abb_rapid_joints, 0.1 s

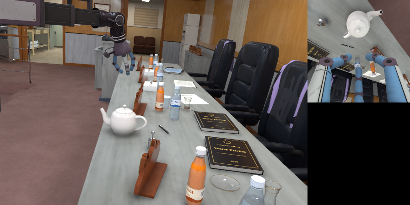R joints 49 98 98 0 -70 -60, 522 -546 325, 23 -26 -94, 96 21 17, 39, tips 0 -27 146, 24 14 146, -24 14 146. Torso joints 865. Camera -800 -568 547, 96 -9 -27, -7 -99 9
MoveAbsJ [49.1,98.4,98.4,0.0,-69.7,-60.1], vmax, fine, tool0;
g_MoveTo 38.9;
Set_thumb [0.0,-27.4,146.1];
Set_index [23.7,13.9,146.4];
Set_middle [-23.8,13.9,146.4];
Set_torso [865.4];

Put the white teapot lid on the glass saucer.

MoveAbsJ [49.1,98.5,98.4,0.0,-69.7,-60.1], vmax, fine, tool0;
g_MoveTo 39.4;
Set_thumb [0.0,-27.6,146.2];
Set_index [24.0,14.2,146.5];
Set_middle [-24.1,14.1,146.5];
Set_torso [837.6];
